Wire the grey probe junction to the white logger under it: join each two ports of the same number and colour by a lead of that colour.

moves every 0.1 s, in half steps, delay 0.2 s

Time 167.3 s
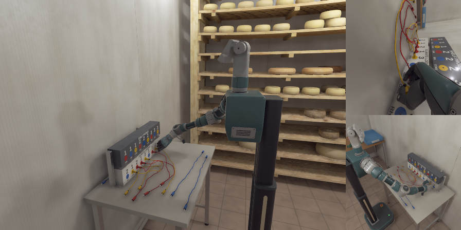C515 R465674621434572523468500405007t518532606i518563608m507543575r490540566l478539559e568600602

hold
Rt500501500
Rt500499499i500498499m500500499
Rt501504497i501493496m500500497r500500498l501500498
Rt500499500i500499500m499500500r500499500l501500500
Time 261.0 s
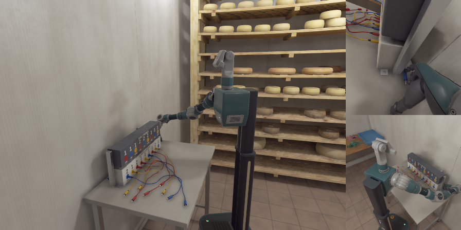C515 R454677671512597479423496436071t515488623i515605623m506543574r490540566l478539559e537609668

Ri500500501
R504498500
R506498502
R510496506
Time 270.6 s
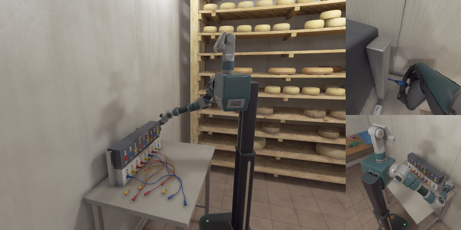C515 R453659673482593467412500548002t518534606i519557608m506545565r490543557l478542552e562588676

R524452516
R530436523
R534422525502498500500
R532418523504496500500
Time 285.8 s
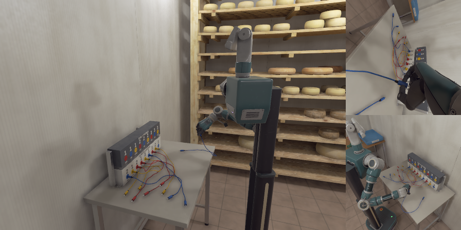C515 R542636602454581535439500420002t518534606i519556608m507545564r490543557l478541552e636603555

R444586531500494500500e469500590
R444586535501496502500e448520565
R444582535503496501500e434532543
R448574531502496499500
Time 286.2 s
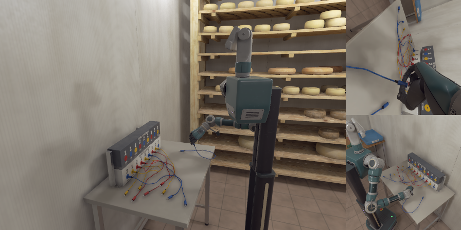C515 R531652604452581533443500418001t519534606i520556608m507545563r490543556l478541551e633603571

R452560529500496500500
R460544527
R468532521
R473524518t500506497i500493497
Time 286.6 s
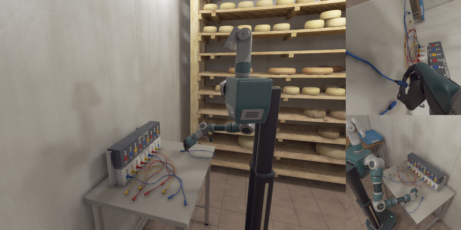C515 R518670612451581532446500416001t519534606i520556608m507545563r490543556l478541551e620609579

R474520515t500504499i499496498
R478518514t500503499m500500501r500499500
R480516510r500499501l501500501
R488512506m500500502
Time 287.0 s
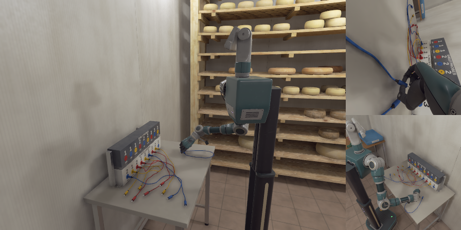C515 R512676616451581531446500416001t518534606i519556608m507545563r490543556l478541551e611611582

R491508505t500503499i500497499m500500501
Rt500501499i500499499m500500499l499500500
Rt500499500i500501500m500500499r500500499
Ri500501500l500500499
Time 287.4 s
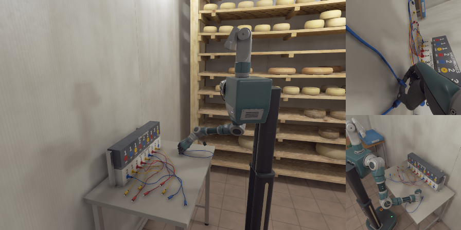C515 R509679618451581531446500416002t518534607i518557608m507545564r490542557l479541552e607613583

Rt500498500i500502500
Rt500497500i500503500
Rt500494500i499507500m500499503r500499502l500500501
Rt499494501i499508500m500499506r500499504l501498503
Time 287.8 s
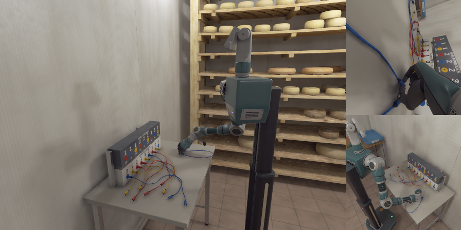C515 R509679618451581531446500416004t518533607i518558609m507545563r490542556l478541551e607613583

Rt499497500i499506499m500500506l501498505
Rm500500506r500499507l500499503
R501496497m500500505r500499505l500500502
R501488497r500499505l500500502
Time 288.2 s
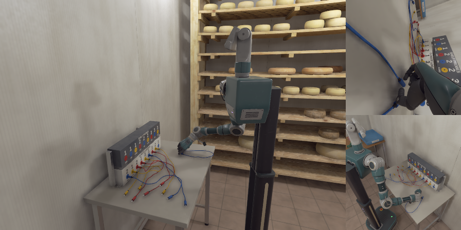C515 R509679618451581531446500416014t518526607i517566608m507544569r490541560l479540554e607613583

R501478497
R501470497
R499470498l500500502
R499478498m500500501
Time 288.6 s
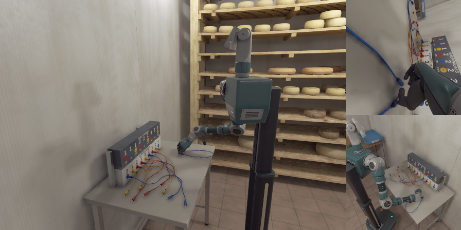C515 R509677618451581531446500416014t517527607i517567608m507544573r490540566l478539557e608612584

R499486498
R501492497l501500501
R502496499
hold
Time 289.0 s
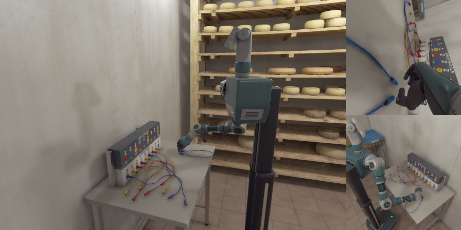C515 R509673618451581531446500416014t517527607i517567608m507544574r490540566l478539559e610611585

hold
hold
hold
hold
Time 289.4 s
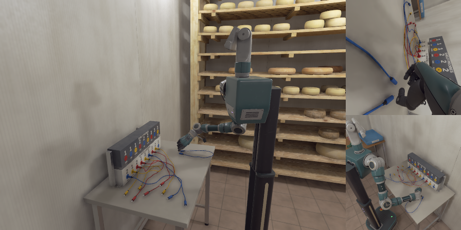C515 R509672618451581531446500416014t517527607i517567608m507544574r490540566l479539559e610611585

hold
hold
R503504496505496504500
R505510493506492508500
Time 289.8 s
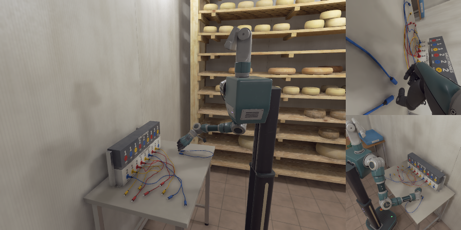C515 R509672618451581531446500416014t517527607i517567608m507544574r490540566l479539559e610611585

R508518489509488513500
R508524489509486518500
R506526490507488514500
R504522494504492507500
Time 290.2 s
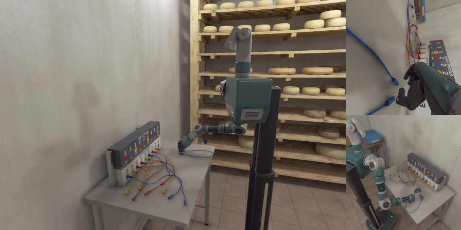C515 R509674617446578532449500414014t517527607i517567608m507544574r490540566l479539559e611611583

R500512496
R499506498501500502500
R499500498
hold
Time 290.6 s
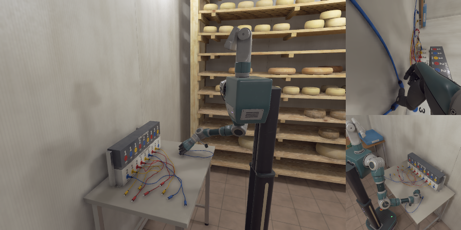C515 R510678616438572530456500410014t517527607i517567608m507544574r490540566l479539559e610613580

hold
hold
R501504497
R501512497
R499514498
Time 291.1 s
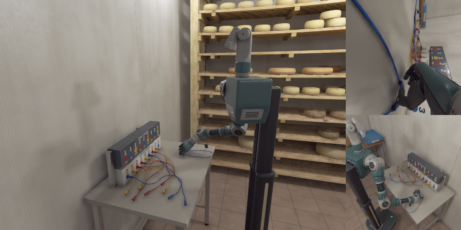C515 R510679616437571531456500410014t517527607i517567608m507544574r490540566l479539559e609613580

R500512500
Rt500505500i500495500
R501504497
Ri501495500
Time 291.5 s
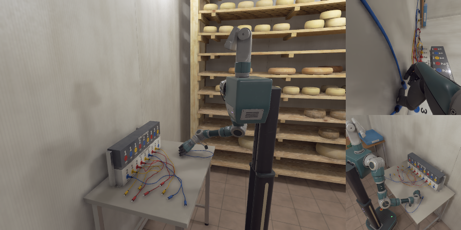C515 R510681616437571531456500410013t517527606i517567608m507544574r490540566l479539559e608614580

R502502499i501495500
R502502499
Rt501502500i501495500
Rt500502500i500495500
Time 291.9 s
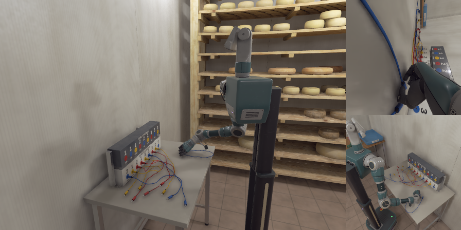C515 R510681615437571531456500410007t517531606i518563608m507544574r490540566l479539559e608614580

Rt500503500
R502502499t501501500i499500500
Rt501501499i500498499m500500499r500500499
Rt501504497i501495497m500500497r500500497l500500498
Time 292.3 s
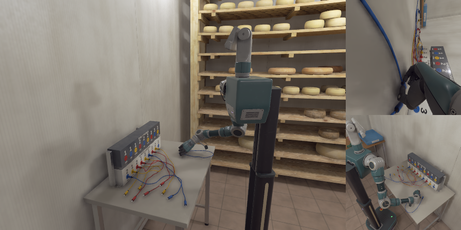C515 R510681615437571531456500410003t517533607i518558608m507544574r490540566l479539559e608614580

Rt501506496i501493496
Rt501506497m500500497r500500497l501500497
R501500497t501507497i502492497m500500497r500500497
Rm500500497r500500497l501500498
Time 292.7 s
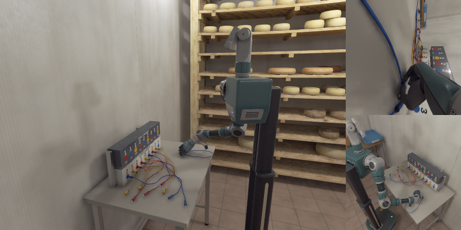C515 R510681616437571531456500410002t517534606i518558607m507544572r490540564l479539558e608614580

Rt500505498i501493497m500500497r500500497l500500498
Rt500506497m500500497r500500497l500500498
R505500497t501507497i501493496m500500497l500500498
R506494495t501507497m500500497r500501497l500501498
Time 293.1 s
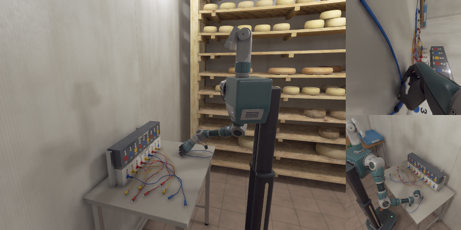C515 R510681616437571531456500410002t518534606i519558608m507544569r491540561l479539555e608614580

R510482493t500506498i501494497m500500497l500501498
R513468491t500503499i500496498r499501498
R511458495502498499500t500502499i500497498m500501499r499502499l500501499
R499452503502496499500r499502500l500501500
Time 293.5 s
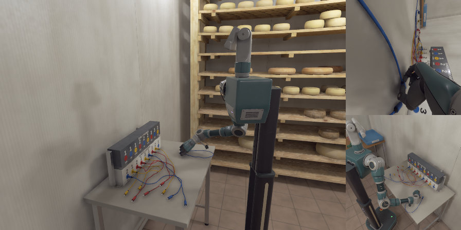C515 R511679615437572531456500410002t518534606i519558608m507544565r491540558l479540552e610613579

R475452517500494500500m500501501
R450462530500492500500
R431476542500492500500
R421490547499492498500
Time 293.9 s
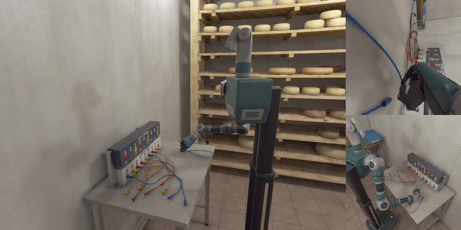C515 R511670616437572530458501409002t518534606i518558608m507545564r490542557l478541552e613611583

R419500548499492498500
R421506543500492500500i501496498r500500501
R429512536502494499500t500504498i501495498r500501500
R437516530502494499500m500500499
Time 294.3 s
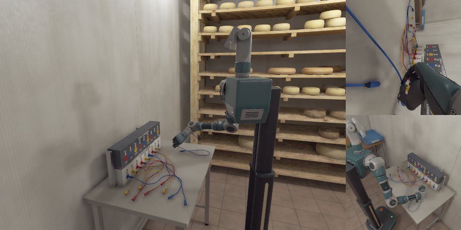C515 R495668625436572525463500407003t518534606i518558608m507545565r490542557l478541552e597610594

R447518523t500505498i501494497r500501499l500500499
R455516516500496500500t500506497i501493496r500500499
R467510510t500507497m500500499
R479504506r500500499
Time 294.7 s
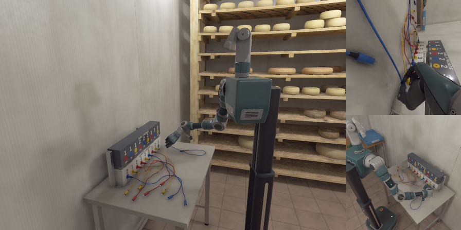C515 R480672632435572523468500405002t518534606i519558608m507545564r490543557l478541552e578608599

R491502500t500504498i501495497
R497498499t500502499i501497498
Rm500500501r500500501
Rl501500501
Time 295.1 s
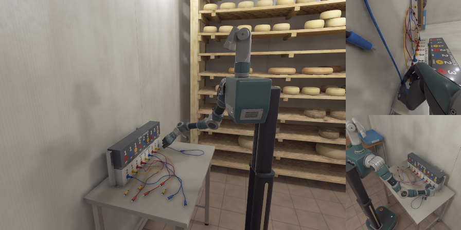C515 R475673634435572522469500405002t517534606i518558608m507545563r490543556l478541551e569606600

Rm500500502
hold
hold
hold
hold
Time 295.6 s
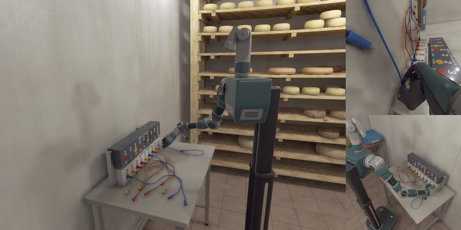C515 R474673634435572522469501405003t517534606i519558608m507545565r490543557l479541552e569606600

hold
hold
R504496498
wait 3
R496496500499502498500
R490496503
R487496505500502496500
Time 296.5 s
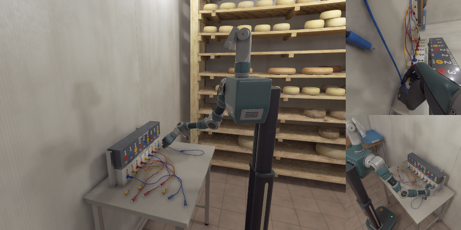C515 R475673634435573522469500405003t517534606i519558608m507545565r490543557l479541552e569606600

R487498505
R488496504
R492498502
R496498500
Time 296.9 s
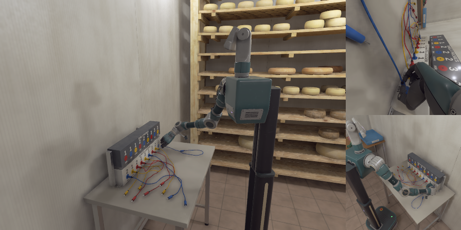C515 R472673635437574522468501405003t517534606i519558608m507545565r490543557l479541552e566605601

R496498500
R496496500
R496496500
hold
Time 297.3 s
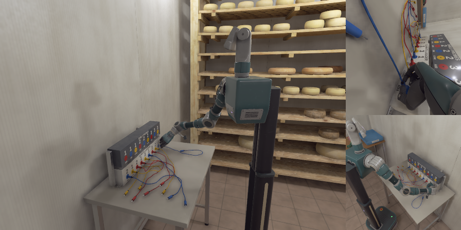C515 R470673636437574522468501405003t517534606i519558608m507545565r490543557l479541552e563604601

hold
hold
Rt501506497i501493496m500499501r500499501l500499501
R499496498t501511494i502488493
Rt502514492i503486491m500500499r500500499
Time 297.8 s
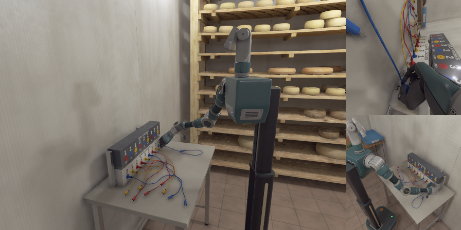C515 R469673636437574522468501405003t517534606i519558608m507545565r490543557l479541552e562604601

R498496501l500501499
R496496502t502517491i504484490m500501498
R495496503
R493496504t502520489i504481488m500500499r500501499
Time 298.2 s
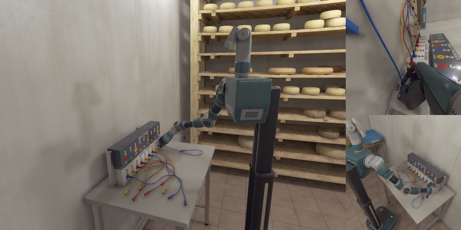C515 R469673636437574522468501405002t517534606i518558607m507545565r490542557l478541552e561603601

R489496505t503523486i505479485l500500499
R488496506t504525483i506476482
R488496506t504528480i506474479
R486494507t504530477i507472476
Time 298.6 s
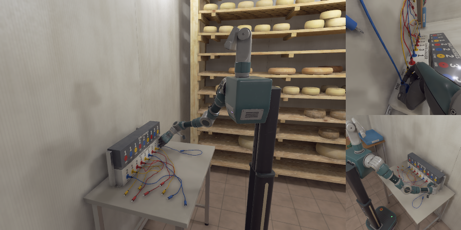C515 R468673637437574522468501405002t518534606i519558607m507545563r490543556l478541551e559602602

R484494508i507472477m500500499
R488496506
hold
hold
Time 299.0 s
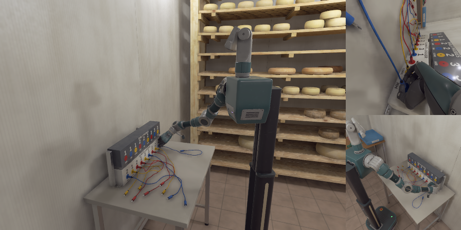C515 R466673637437574521468501405001t520536607i519559607m507545563r490543556l478541551e556601602

hold
hold
hold
hold
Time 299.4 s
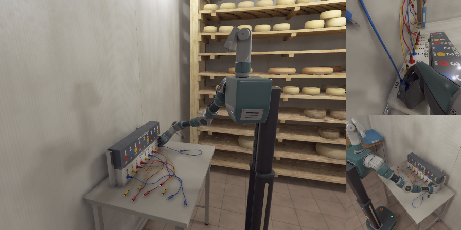C515 R465673637437574522468501405001t520536607i518559607m507545562r490543556l478541551e555601602

R504498498t501525480i506474480
R511498495t500512493i503487493
R512498494t500499500i500500499
R516500492i499501499
R527502486t501498500i496503499
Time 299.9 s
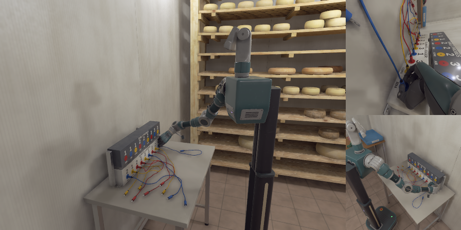C515 R465673637436574522468501405001t519536607i520558608m507545562r490543556l478541551e557601602

R533504485t501497500i498503500
R524504490t501496500i499504500
R509500495t499496499i499502500m500499505r500500503l500499501
Rm500498507r500498506l501498505
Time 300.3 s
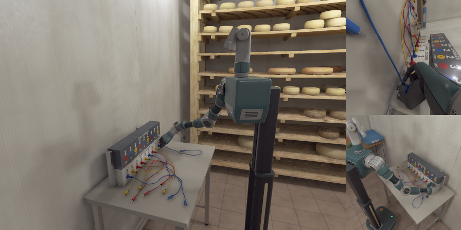C515 R470673636437574522468501405004t520534607i519561607m507545562r490543556l478541551e563604601

Rt498504499i500497500m499499511r500497510l501498509
Ri500495500
Rt499504500r500499504
Rt499503500i500496500
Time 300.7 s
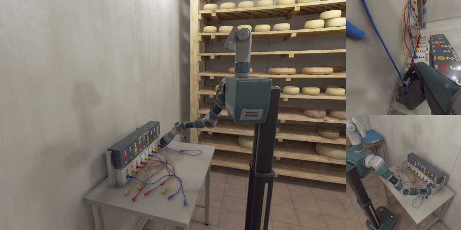C515 R471674636437574522468501405007t519531606i518562607m507543570r490541562l479539555e563604601

hold
Rt500502500
Rt500499499i500498499
Rt501505497i502492496m500500498r500500498l500500498
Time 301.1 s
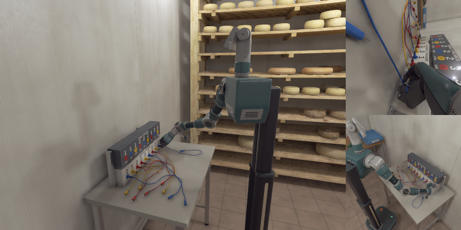C515 R471674636437574522468501405000t517536606i518557608m506543574r490540566l479539560e564604601

Rt500499500i500499500m500500501r499500500l501500500
R497496499t501505498i501495498m500500499r500500499l500500499
R494496501t501507497i501493497m500500497r500500497l500500497
R490496503i501494497l501500497
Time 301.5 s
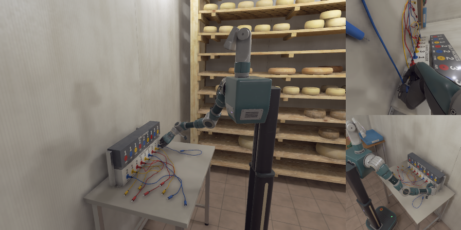C515 R471674636437574522468501405000t518537605i519555607m506543574r490540565l479539559e564604601

R487496505t500505498m500500497r500500497
R481494507t500504499i500495498m500500497r500500497l501501498
R479494506t499502500i500497499m500500497l500500498
Rm500500497r500500497l500500498
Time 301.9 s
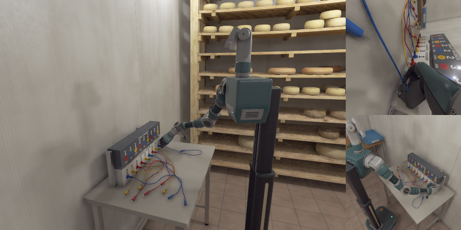C515 R470674636437575522468501405000t519539604i519554607m506543570r490540562l479539556e561603601

Rt499501501m500500497r500501497l500500498
Rt499503500m500500497l500501498
Ri500497500
Rr500501499
R495490503t499500500i500501501m500500501r500500501l500500501
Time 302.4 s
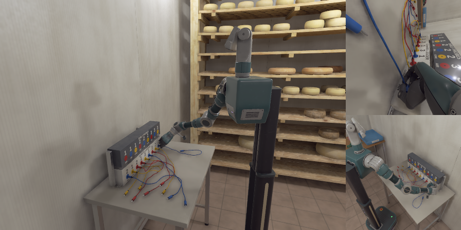C515 R469674636437575522468501405000t519538605i519554606m506543565r490541558l479540552e559602601

R502488499t499494502i499508502m500500502r500499504l500499504
R511482495t498490502i498512501m500500506l501498504
R521476489t499489502i498512501m500500506r500499507l500499506
R529474485497504499500t500494501i499508501m500500506
R528472488494510496500t500498499i500503500m500500505r499501503
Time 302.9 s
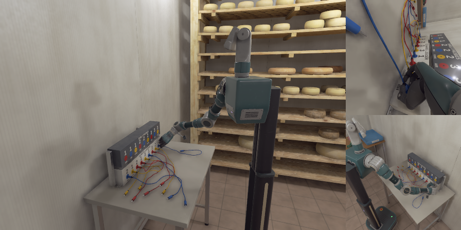C515 R469673636437574522468501405001t518535606i519558607m506543566r490540560l479540555e562604601

R524476490490520494500r500500501
R522484491487526493500i500499500
R521490489487530491500
R520490490486534489500
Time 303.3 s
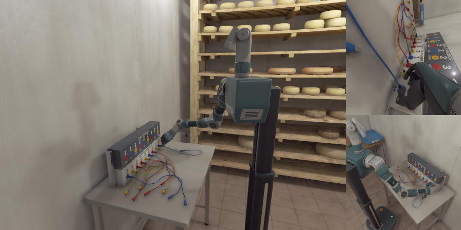C515 R474668635440577524461498408013t517527607i518568607m506543574r490540566l478539560e572606601

R522492491486534489500
R522492491486534489500
R522492491484534490500
R522492491484534490500
